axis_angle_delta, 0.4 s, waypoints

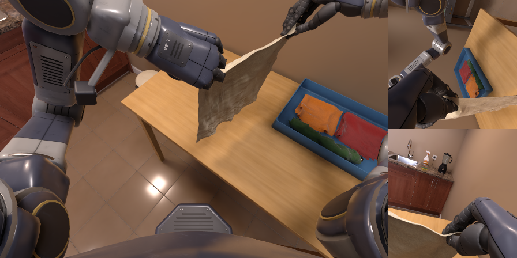R 522 -237 1271, 11 47 -88, 78 51 37, 0, tips 11 44 124, 24 49 125, 5 53 127, -12 47 122, -28 49 109. L 354 -26 1277, 55 -35 -76, 53 85 0, 0, tips 13 -50 123, 22 -53 127, 4 -50 126, -13 -47 121, -28 -49 110. Base. Head 0 60. Camera 99 -3 1521, 50 0 -87, 0 -100 0

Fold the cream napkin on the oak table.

right position: 0.2 -0.3 0.0; rotation: 0.30 0.11 -0.95 0.4; thumb: 0.7 2.8 -1.4; index: -0.5 -1.5 -0.7; middle: 0.0 -1.2 -0.6; ring: 0.0 0.0 0.0; little: 0.0 0.1 0.0
left position: 0.0 0.3 0.0; rotation: 0.35 0.70 0.62 0.5; thumb: 0.6 -2.6 -1.3; index: -0.3 2.2 -1.0; middle: 0.1 0.9 -0.5; ring: 0.0 0.0 0.0; little: 0.0 -0.1 0.0
base: -4.5 -7.4 10.4
